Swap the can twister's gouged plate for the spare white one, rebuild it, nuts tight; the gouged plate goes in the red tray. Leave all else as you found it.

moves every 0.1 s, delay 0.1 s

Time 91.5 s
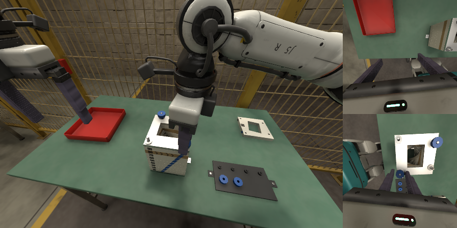C540 R509575295500600500535500594040e583525292 L426560305500600500600500496128e374519258 E501541

R500499500500504500500
R500499500500524500500
R500500500500546500500
R500500500500556500500e504487495
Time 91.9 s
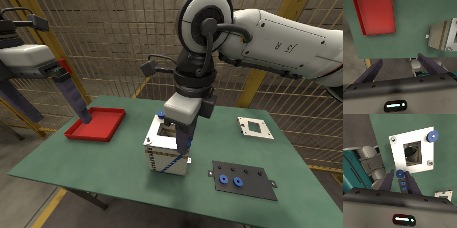C540 R509575295500600500549500587040e582524292 L426560305500600500600500496128e374519258 E501541

R500500500500558501500
R500500500500558501500
R500500500500557500500
R500500500500557500500e501484493
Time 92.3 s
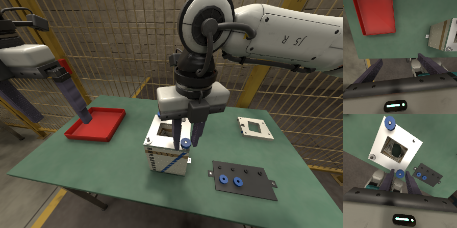C540 R509575295500600500600500510040e584519290 L426560305500600500600500496128e374519258 E501541

R500500500500558500500
R501499500500558500500
R500500501500558500500
R500500500500558501500e501484492
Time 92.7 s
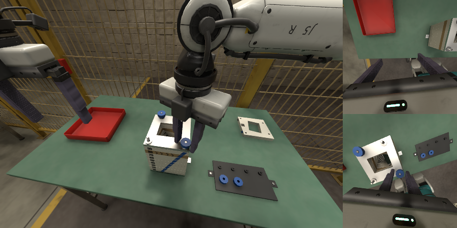C540 R510575295501600500572500430040e584512287 L426560305500600500600500496128e374519258 E501541

R500500500500557500500
R500500500500557500500
R499500500500557500500e499483490
R500500499500558500500
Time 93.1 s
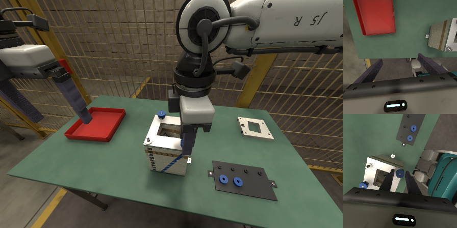C540 R510575295500600500493500400040e584506284 L426560305500600500600500496128e374519258 E501541

R500499500501558500500
R500500500501557500500
R500500500500557500500e496481487
R500500500500557500500
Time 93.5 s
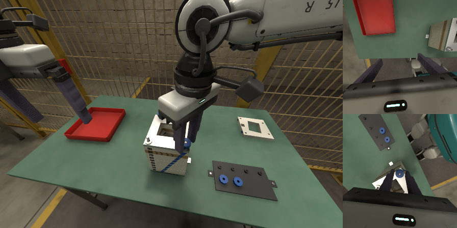C540 R510575295500600500419500441040e582499280 L426560305500600500600500496128e374519258 E501541

R500499500500558500500
R500500500500558500500
R500500500500557500500e490481484
R500500500501557500500
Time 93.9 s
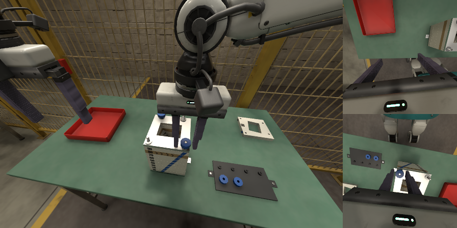C540 R510575295500600499403500524040e579491274 L426560305500600500600500496128e374519258 E501541

R500499499501557500500
R500500499500557500500
R500500500500554500475
R500500501500534500500
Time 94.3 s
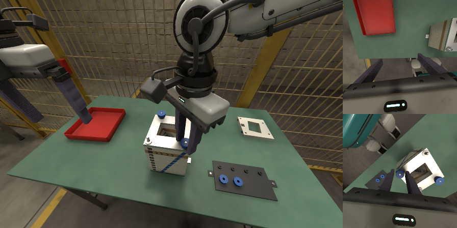C540 R510575295500600500455500589040e574482266 L426560305500600500600500496128e374519258 E501541

hold
hold
hold
R500500500500500500500
hold
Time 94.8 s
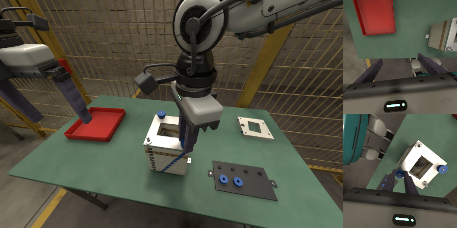C540 R510575295500600500473500596028e572480263 L426560305500600500600500496128e374519258 E501541

hold
R500500500500476500500
R500500500500452500500
R500500500499443500500e513517518
R500500500499442500500
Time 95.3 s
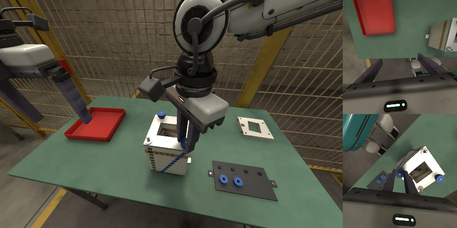C540 R510575295500600500442500581028e575483267 L426560305500600500600500496128e374519258 E501541

R500500500500442500500
R500500500500442500500
R499500500500443500500
R499500500500443500500e505517513
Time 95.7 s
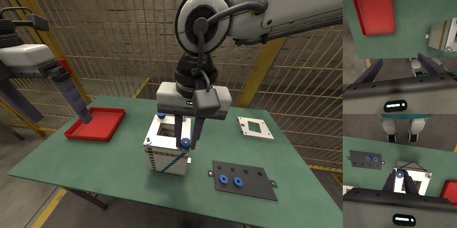C540 R510575295500600500400500507028e580491274 L426560305500600500600500496128e374519258 E501541

R499500500500442500500
R499500500500442500500
R499500500500443500500e502516511
R499500500500443500500
